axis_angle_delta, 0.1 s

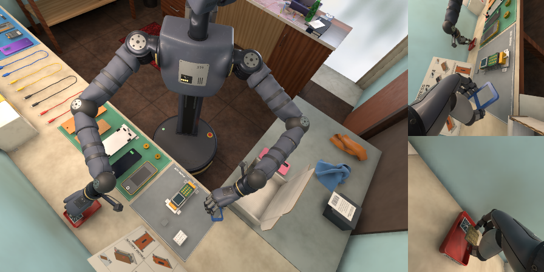R 653 -377 51, -16 -38 -91, 80 -59 11, 22, tips 15 21 124, 15 73 125, 7 44 66, -10 42 59, -21 41 53. L 607 164 82, 41 -7 -91, -11 99 -13, 42, tips 15 -19 124, 21 -76 126, 4 -76 125, -13 -75 122, -27 -71 109. Base. Camera 777 10 958, -49 8 -87, -7 99 13

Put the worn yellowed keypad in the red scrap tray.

right position: -0.1 0.1 -2.0; rotation: 0.45 -0.89 0.01 0.5; gripper: 0.8; thumb: 0.1 0.4 -0.1; index: 0.1 -0.4 -0.1; middle: 0.0 0.0 0.0; ring: 0.0 0.0 -0.1; little: 0.0 0.0 0.0
left gripper: 2.7; thumb: 0.2 -4.0 -1.5; index: 0.0 2.5 -0.6; middle: 0.0 1.5 -0.5; ring: 0.0 0.6 -0.1; little: 0.0 0.0 0.0
base: 0.0 0.0 0.0
